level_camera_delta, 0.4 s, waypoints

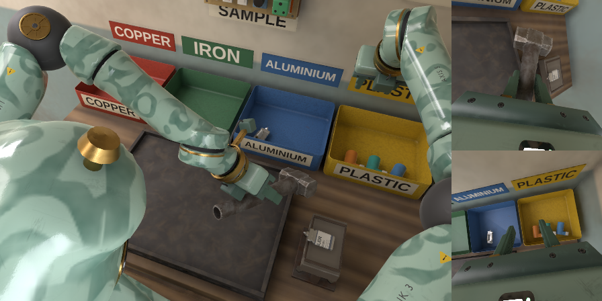R 318 456 568, 16 86 49, 95 -1 -31, 49. L 90 582 374, 60 80 5, 60 -41 -69, 30. Base. Camera 711, 0 76 65, 100 0 0

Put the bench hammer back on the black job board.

R500499500500500500500 L498520508524475502470 B500500500
